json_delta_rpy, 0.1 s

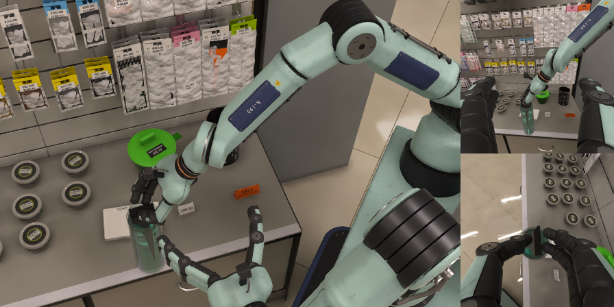R 642 252 275, 51 29 -81, 62 -78 11, 18, tips 0 -21 176, 15 19 178, -15 19 178. L 410 349 487, 77 -64 -7, -64 -77 2, 152, tips 0 92 177, 15 -91 178, -15 -91 178. Camera 139 850 1462, 26 -55 -79, -89 -45 2

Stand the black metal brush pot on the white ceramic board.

{"right": {"position": {"x": -0.7, "y": -3.9, "z": 12.1}, "rotation": {"roll": 0.0, "pitch": -0.1, "yaw": -0.5}, "grip": 0.19, "thumb": {"thumb_x": 0.0, "thumb_y": -3.6, "thumb_z": 0.0}, "index": {"index_x": 0.0, "index_y": 3.5, "index_z": 0.0}, "middle": {"middle_x": 0.0, "middle_y": 3.5, "middle_z": 0.0}}}
